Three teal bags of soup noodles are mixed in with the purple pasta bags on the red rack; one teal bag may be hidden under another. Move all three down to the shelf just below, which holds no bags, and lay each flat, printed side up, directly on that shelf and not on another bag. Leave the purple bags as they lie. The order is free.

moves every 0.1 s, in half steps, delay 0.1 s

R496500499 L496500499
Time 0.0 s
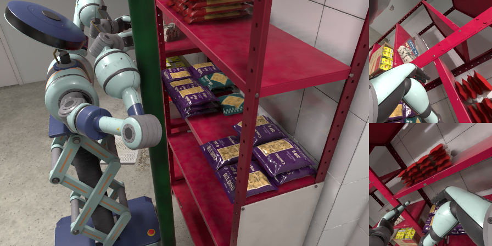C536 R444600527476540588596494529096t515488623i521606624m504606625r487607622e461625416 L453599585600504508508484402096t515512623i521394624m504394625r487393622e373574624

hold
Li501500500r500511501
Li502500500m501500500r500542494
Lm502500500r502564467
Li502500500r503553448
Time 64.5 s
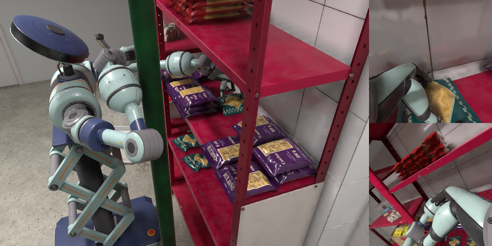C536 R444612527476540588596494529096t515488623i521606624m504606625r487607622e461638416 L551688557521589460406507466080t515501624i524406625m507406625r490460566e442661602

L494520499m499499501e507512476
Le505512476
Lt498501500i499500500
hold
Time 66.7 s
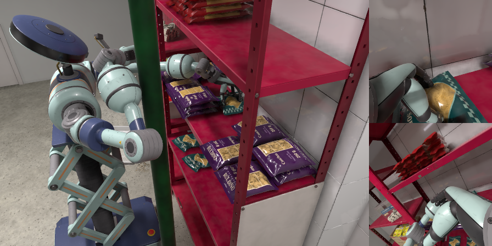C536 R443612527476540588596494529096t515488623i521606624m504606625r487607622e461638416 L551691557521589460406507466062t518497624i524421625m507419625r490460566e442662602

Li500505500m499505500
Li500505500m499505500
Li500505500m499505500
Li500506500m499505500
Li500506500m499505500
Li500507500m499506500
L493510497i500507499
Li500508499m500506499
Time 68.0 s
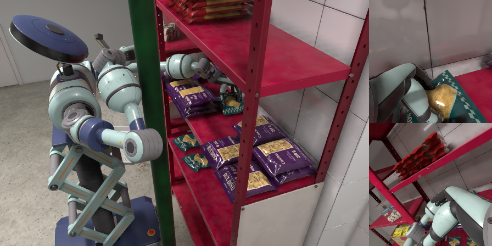C536 R443612527476540588596494529096t515488623i521606624m504606625r487607622e461638416 L551691557521589460406507466055t518497624i524430626m507424625r490460566e441662602

Lt499474498i499512497m499512497
Li499511497m499510497r500500497
Lt499484498i499510498m499510499r500500497
Li499510499
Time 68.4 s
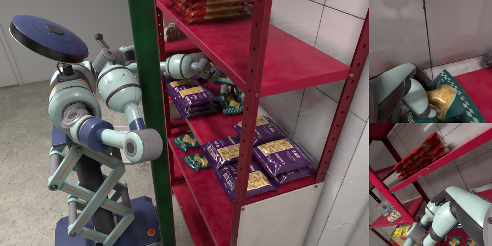C536 R443612527476540588596494529096t515488623i521606624m504606625r487607622e461638416 L551691557521589460406507466033t517481624i523436624m506432623r490460563e441662602

Lt499487498m500508499r500500497
Lt499487497i499510498m500509498
Lt499486497i499510497m500509498r500499497
hold
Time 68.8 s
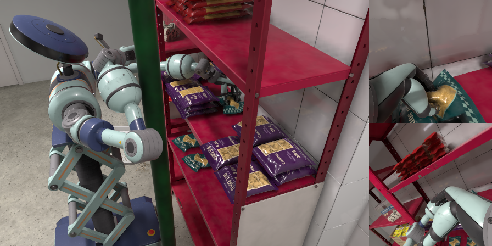C536 R443612527476540588596494529096t515488623i521606624m504606625r487607622e461638416 L551691557521589460406507466025t518478624i523441625m507436624r490460559e441662602

Lm499507499r500499498
Lt499487498i499508498r500499498
Lm499506499
Lt499487497i499508498m499506498r500499499
Lt499487497i499509498m499507498
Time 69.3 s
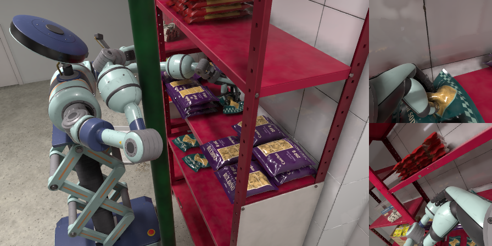C536 R443612527476540588596494529096t515488623i521606624m504606625r487607622e461638416 L551691557521589460406507466019t517476624i523444625m506440624r490458556e441662602

Lt499486497r500499500
Lm500507498
Li499508497m500507498
Lt500487497m500508498
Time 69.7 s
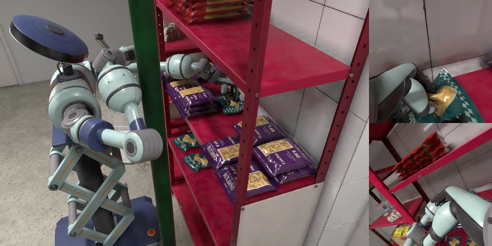C536 R443612527476540588596494529096t515488623i521606624m504606625r487607622e461638416 L551691557521589460406507466014t516474624i523447625m507442624r490457556e441662602

Li499508497
Lt500486497
hold
Li498508498m499507498
Lt500486497m499508498
Lt500486496i498509497
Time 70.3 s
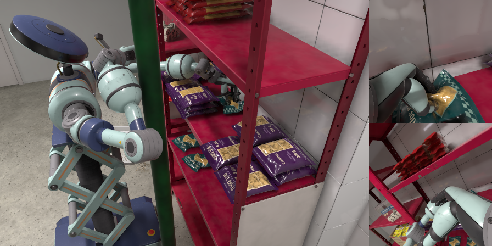C536 R443612527476540588596494529096t515488623i521606624m504606625r487607622e461638416 L551691557521589460406507466013t516473624i523448625m507443624r490457556e441662602

Lt500485496m499509497
Li499509497m499509497
L493502497
L493496497t500485496m499509497
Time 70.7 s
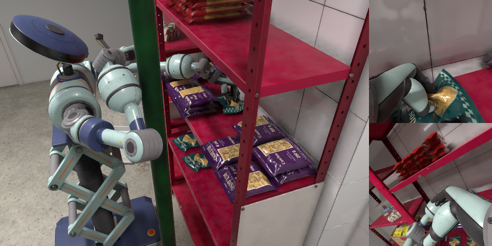C536 R443612527476540588596494529096t515488623i521606624m504606625r487607622e461638416 L551691557521589460406507466011t516472624i523450625m507444625r490457556e441662602

L495486497t500484496m499509497
L493474497
L491458498498502498500t500483496i498507497m499509496
L492444500495502497500t501482496i497508497
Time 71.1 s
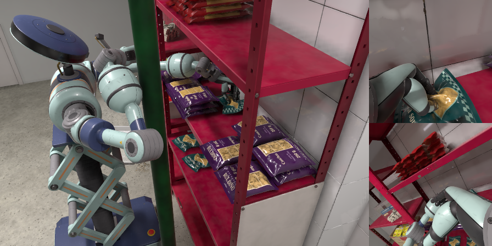C536 R444612527476540588596494529096t515488623i521606624m504606625r487607622e461638416 L551689557520590460406506466009t516473624i524452625m507446625r490457556e442661602

L492428502495500497500m499510496
L490414500495500497500
L489408498495502495500t503482495m498510496
L488410501493502495500m498511495
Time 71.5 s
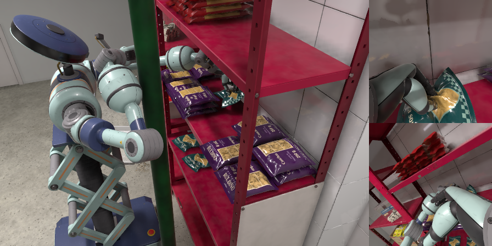C536 R444612528476540588596494529096t515488623i521606624m504606625r487607622e461638416 L551678557522588458406507466007t514471625i523453625m508446626r490457556e442655602

L488414501493502495500
L488420501493500495500
L487452499
L489480498
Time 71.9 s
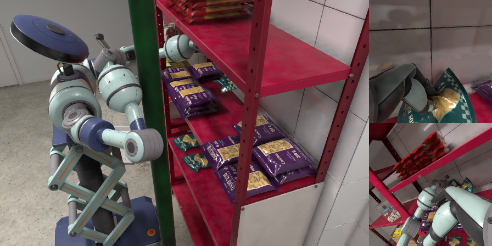C536 R444612527476540588596494529096t515488623i521606624m504606625r487607622e461638416 L550658557524585453406509467006t514471625i523454624m507447626r490457556e441648601

hold
hold
L494498499
hold
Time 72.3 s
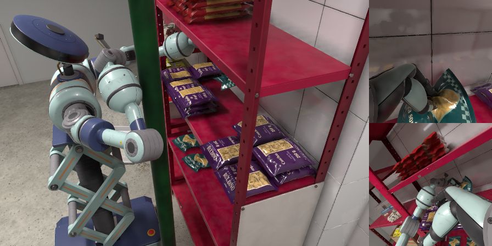C536 R444612527476540588596494529096t515488623i521606624m504606625r487607622e461638416 L550656557525585453406508467006t513471624i523454624m507447626r490457556e441647601

hold
hold
L469484501496504491500e493508524
L445470502492506483500
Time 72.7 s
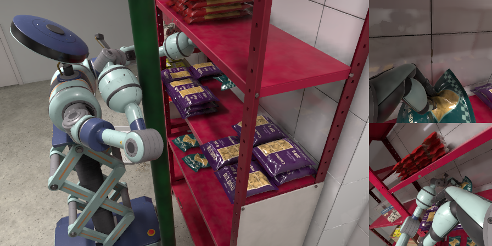C536 R444612527476540588596494529096t515488623i521606624m504606625r487607622e461638416 L550656557525585453406509467005t513470624i523454624m507447626r490457556e441647601

L430464507492508481500
L416462502492510481500
L397464496494510481500
L385468489495512485500e458526571
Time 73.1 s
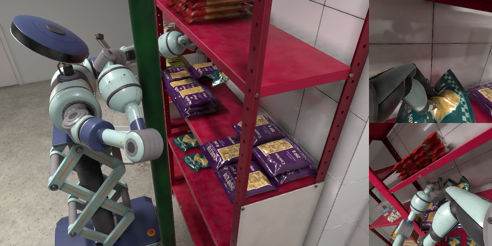C536 R444612528476540588596494529096t515488623i521606624m504606625r487607622e461638416 L538650557533578447406519471005t513470624i523454624m507447626r490457556e435651617

L380474486497514488500e460520560
L382480483499514494500e464514549
L381488479500514498500e468510540
L382488477500514502500
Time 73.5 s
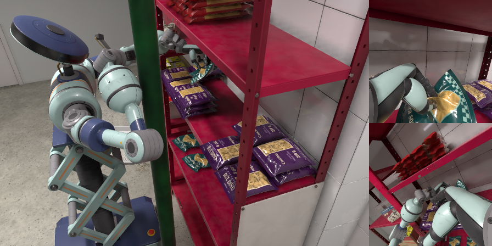C536 R444613527476540588596494529096t515488623i521606624m504606625r487607622e461638416 L515645554535574442406528478005t513470624i523454624m507447626r490457556e426655632

L384494474503514505500
L383498473504514509500
L383500471506512511500
L384510468506512511500
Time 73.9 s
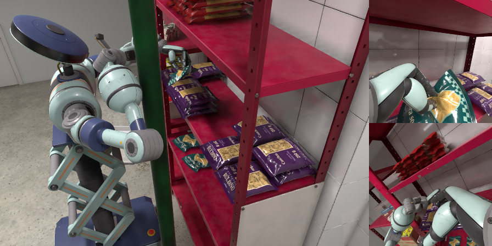C536 R444612527476540588596494529096t515488623i521606624m504606625r487607622e461638416 L492644549528575440404526487004t513469624i523454624m507447626r490457556e420654639

L390522465506512511500e488494511
L398540463505512513500
L408556463505510515500
L428576461503506516500
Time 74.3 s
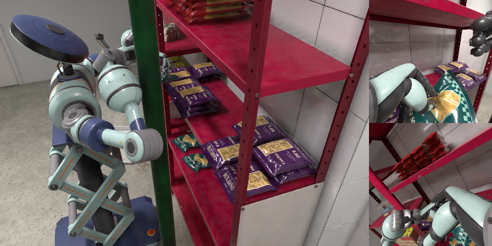C536 R444612527476540588596494529096t515488623i521606624m504606625r487607622e461638416 L469649543518579442402519495004t513469624i523453624m507447626r490457556e417651641

L448588460503504514500
L471600463503502512500
L489606468500498510500
L506608472498496511500
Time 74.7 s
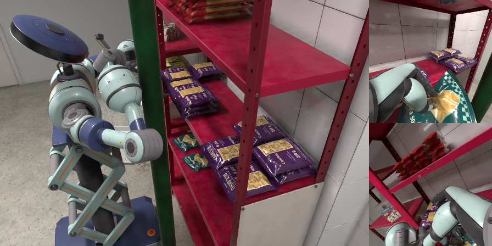C536 R444612527476540588596494529096t515488623i521606624m504606625r487607622e461638416 L458667535509582443401510498004t513469624i523453624m507447626r490457556e420659638

L517608474498496511500e501580485
L525608476498494509500e495576489
L530606477498494509500e493574485
L535606480498492509500e490576482
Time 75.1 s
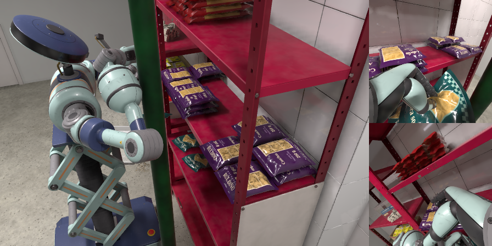C536 R444612527476540588596494529096t515488623i521606624m504606625r487607622e461638416 L461690530505581442400503495003t513468624i523453624m507447626r490457556e422675634

L539604481497492507500e489570480
L541602483499492504500e491562479
L546602486499490504500t503485496e492556475
L550598487501490504500e494550473
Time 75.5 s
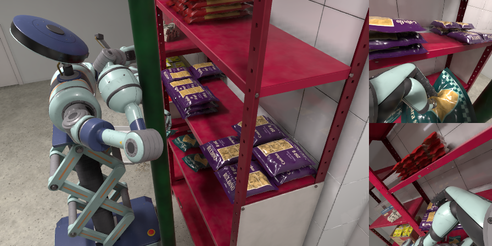C536 R444612527476540588596494529096t515488623i521606624m504606625r487607622e461638416 L469713526504581441401497490002t514468624i523453625m507449626r490457556e420689629

L555596490500490502500e497544468
L560592493502490500500e502540465
L565588496504488499500e508534461
L572580501507488496500e513526456
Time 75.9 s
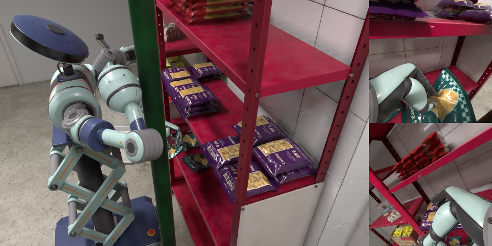C536 R444612527476540588596494529096t515488623i521606624m504606625r487607622e461638416 L481735524506581442402495483002t514468624i523453625m507449626r490457556e420699623

L581572507509488496500e518518451
L587564512511486494500e521514448
L589562515513486493500e524510441
L583564516513488493500m499509496e525508437
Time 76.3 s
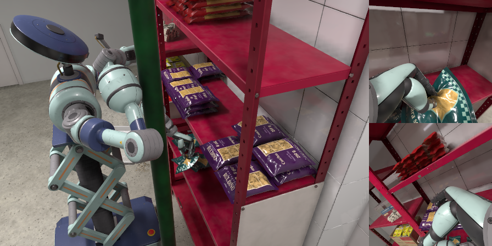C536 R444612527476540588596494529096t515488623i521606624m504606625r487607622e461638416 L498752525513585448403499475002t514468624i523453625m507449626r490457556e422704613

L579570515511490494500e523510429
L569582514509490496500e520516422
L558590512507492496500t502484495e516518413
L543592509505494497500m498509495e511520410
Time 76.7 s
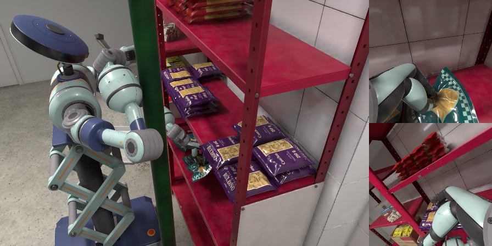C536 R444612527476540588596494529096t515488623i521606624m504606625r487607622e461638416 L515768529519588457405505469002t514468624i523453625m508449626r490457556e426707600

L526586507e505518411
L509578504502498500500e502516416
L498568502e498512416
L494554501e498508418
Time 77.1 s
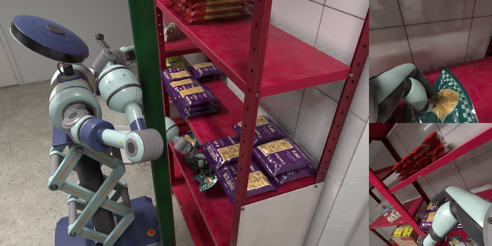C536 R444612527476540588596494529096t515488623i521606624m504606625r487607622e461638416 L522788530520589460406506467001t514467624i523453625m507449626r490457556e426712585

L492540500e499500420
L490522500t503489497i500503499m499504497r500500501e501496440
Lt502503500i502487503m499488500r500502504e503494467
L488494503t501518500i502474502m500475500r500500507
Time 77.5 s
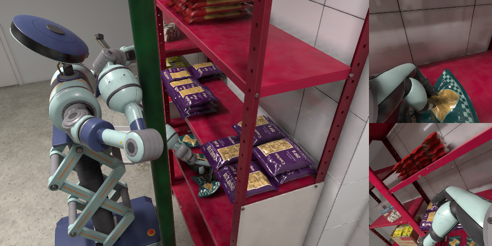C536 R444612527476540588596494529096t515488623i521606624m504606625r487607622e461638416 L523798530520589460406507467002t514467624i523452625m507449626r490457556e425714574

L488490503t500522500i500469500m499472499r500502508
Lt500520500i499474498m499478499r500502507
Lt500510500i499485498m499489499r500502504
Lt500503500i499495499
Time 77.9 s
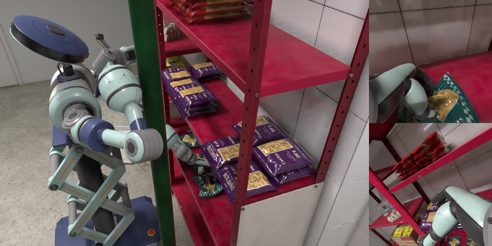C536 R444612527476540588596494529096t515488623i521606624m504606625r487607622e461638416 L522797530521589460406507467044t515484624i525427627m507424626r490459564e425714575

hold
hold
L488494503
hold
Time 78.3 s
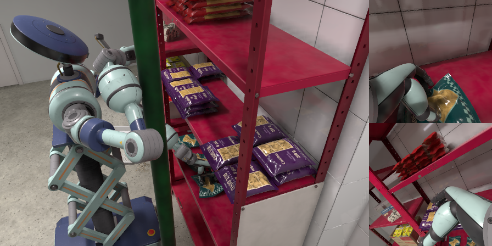C536 R444612527476540588596494529096t515488623i521606624m504606625r487607622e461638416 L522797530521589460406507466057t515489624i524418625m506417625r490460566e425714575

hold
L490494500
hold
hold
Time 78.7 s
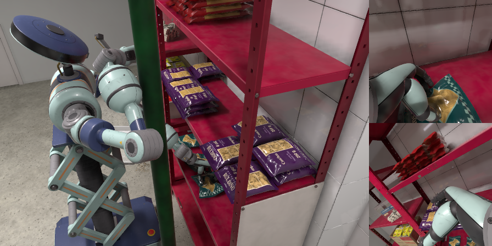C536 R444612527476540588596494529096t515488623i521606624m504606625r487607622e461638416 L522797531521589460406507466057t515489624i523418625m506417625r490460566e425714575

L487478499
L485460497t500501500i500499500m500499500
L483440498500500500500t500504500i500495500m500496500
L481426496t500508500i500492500m500492500
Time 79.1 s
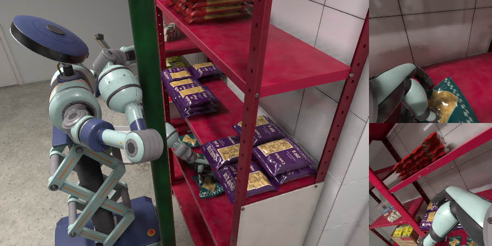C536 R444612527476540588596494529096t515488623i521606624m504606625r487607622e461638416 L522795530521589460406507466057t515489624i523418625m506417625r490460566e425714580

L471418496500500500500t500502500i500498500m500498500e507480558
L450420497t500503500i500497500m500497500e500482566
L429426501t500504500i500496500m500496500e487490570
L414438509t500509500i500491500m500491500e477498571
